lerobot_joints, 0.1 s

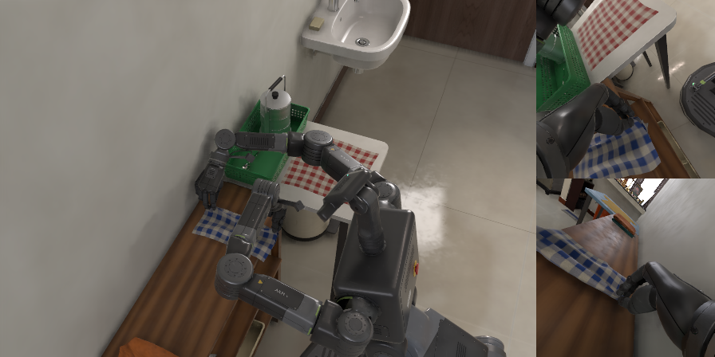R joints 91 41 -69 64 125 -75 -69, 618 -185 39, 2 28 -96, 8 96 28, 0, tips 14 37 125, 24 48 125, 7 50 126, -10 42 59, -22 40 53. L joints 112 -4 -91 88 100 -67 -3, 390 -166 39, 2 28 -96, 8 96 28, 0, tips 15 -36 125, 24 -50 126, 6 -48 126, -10 -42 59, -21 -41 54. Torso joints 146. Base. Camera 34 998 1656, 21 -63 -75, -95 -30 -1
{"right_j1.pos": 90.8, "right_j2.pos": 41.1, "right_j3.pos": -69.1, "right_j4.pos": 63.9, "right_j5.pos": 124.6, "right_j6.pos": -75.0, "right_j7.pos": -68.6, "right_grip.pos": 0, "right_thumb_x.pos": 14.4, "right_thumb_y.pos": 37.1, "right_thumb_z.pos": 124.8, "right_index_x.pos": 24.4, "right_index_y.pos": 48.1, "right_index_z.pos": 124.6, "right_middle_x.pos": 6.5, "right_middle_y.pos": 49.6, "right_middle_z.pos": 125.7, "right_ring_x.pos": -9.8, "right_ring_y.pos": 41.7, "right_ring_z.pos": 59.0, "right_little_x.pos": -21.7, "right_little_y.pos": 40.4, "right_little_z.pos": 53.3, "left_j1.pos": 112.0, "left_j2.pos": -3.5, "left_j3.pos": -91.5, "left_j4.pos": 88.5, "left_j5.pos": 100.3, "left_j6.pos": -67.4, "left_j7.pos": -3.3, "left_grip.pos": 0, "left_thumb_x.pos": 14.9, "left_thumb_y.pos": -35.8, "left_thumb_z.pos": 125.3, "left_index_x.pos": 24.0, "left_index_y.pos": -50.0, "left_index_z.pos": 125.7, "left_middle_x.pos": 6.0, "left_middle_y.pos": -48.4, "left_middle_z.pos": 125.9, "left_ring_x.pos": -9.8, "left_ring_y.pos": -41.8, "left_ring_z.pos": 59.1, "left_little_x.pos": -21.5, "left_little_y.pos": -40.6, "left_little_z.pos": 53.8, "t1.pos": 146.2, "forward.pos": 0.0, "left.pos": 0.0, "turn_left.pos": 0.0}

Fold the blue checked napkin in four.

{"right_j1.pos": 87.9, "right_j2.pos": 42.4, "right_j3.pos": -67.2, "right_j4.pos": 61.5, "right_j5.pos": 126.8, "right_j6.pos": -76.3, "right_j7.pos": -73.2, "right_grip.pos": 0, "right_thumb_x.pos": 15.6, "right_thumb_y.pos": 45.5, "right_thumb_z.pos": 122.3, "right_index_x.pos": 23.0, "right_index_y.pos": 44.7, "right_index_z.pos": 123.2, "right_middle_x.pos": 5.9, "right_middle_y.pos": 44.7, "right_middle_z.pos": 123.3, "right_ring_x.pos": -9.9, "right_ring_y.pos": 41.8, "right_ring_z.pos": 58.9, "right_little_x.pos": -21.5, "right_little_y.pos": 40.4, "right_little_z.pos": 53.2, "left_j1.pos": 111.2, "left_j2.pos": -8.3, "left_j3.pos": -92.8, "left_j4.pos": 83.7, "left_j5.pos": 99.5, "left_j6.pos": -68.1, "left_j7.pos": -3.5, "left_grip.pos": 0, "left_thumb_x.pos": 15.5, "left_thumb_y.pos": -45.9, "left_thumb_z.pos": 122.5, "left_index_x.pos": 22.5, "left_index_y.pos": -46.6, "left_index_z.pos": 123.8, "left_middle_x.pos": 6.1, "left_middle_y.pos": -43.8, "left_middle_z.pos": 123.2, "left_ring_x.pos": -9.9, "left_ring_y.pos": -41.3, "left_ring_z.pos": 59.3, "left_little_x.pos": -20.9, "left_little_y.pos": -39.8, "left_little_z.pos": 54.7, "t1.pos": 146.7, "forward.pos": 0.1, "left.pos": 0.0, "turn_left.pos": 0.0}
